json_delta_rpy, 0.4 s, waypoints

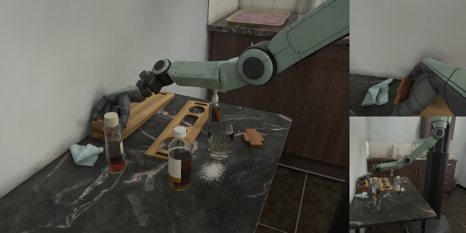R 547 -566 39, 57 39 -72, 58 -81 2, 61, tips 24 1 149, 21 108 150, 8 54 75, -14 51 67. Base. Camera 743 317 548, -40 -79 -47, -89 45 0

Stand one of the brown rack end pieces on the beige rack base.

{"arm": {"position": {"x": -0.9, "y": 2.7, "z": -4.0}, "rotation": {"roll": 0.7, "pitch": 0.8, "yaw": 0.0}, "grip": 0.40, "thumb": {"thumb_x": -2.2, "thumb_y": 41.4, "thumb_z": -2.9}, "index": {"index_x": 1.8, "index_y": -38.1, "index_z": -3.9}, "middle": {"middle_x": 0.0, "middle_y": 0.0, "middle_z": -0.1}, "ring": {"ring_x": 0.0, "ring_y": 0.0, "ring_z": -0.1}}, "base": {"forward": -0.3, "left": 0.0, "turn_left": 0.1}}
